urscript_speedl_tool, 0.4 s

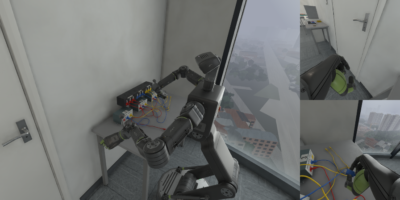R 145 691 1403, -16 87 47, 95 0 32, 5, tips 18 33 106, 18 62 107, 7 45 64, -10 43 57, -22 42 52. L -236 698 744, -41 77 50, 77 0 63, 12, tips 17 -28 106, 18 -66 108, 7 -44 74, -10 -41 66, -21 -39 60. Base. Camera 1609, 2 46 89, 100 -5 0

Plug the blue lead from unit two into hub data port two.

speedl(in_tool([0.029, -0.100, 0.028, 0.33, -0.10, -0.60]), a=5) # right
rq_move(255) # right
set_thumb([0.000, 0.000, 0.000]) # right
set_index([0.000, 0.000, 0.000]) # right
set_middle([0.000, 0.000, 0.000]) # right
set_ring([0.000, 0.000, 0.000]) # right
set_little([0.000, 0.000, 0.000]) # right
speedl(in_tool([0.000, 0.000, 0.000, 0.00, 0.00, 0.00]), a=5) # left
rq_move(224) # left
set_thumb([0.000, 0.000, 0.000]) # left
set_index([0.000, 0.000, 0.000]) # left
set_middle([0.000, 0.000, 0.000]) # left
set_ring([0.000, 0.000, 0.000]) # left
set_little([0.000, 0.000, 0.000]) # left
set_base([0.000, 0.000, 0.000])
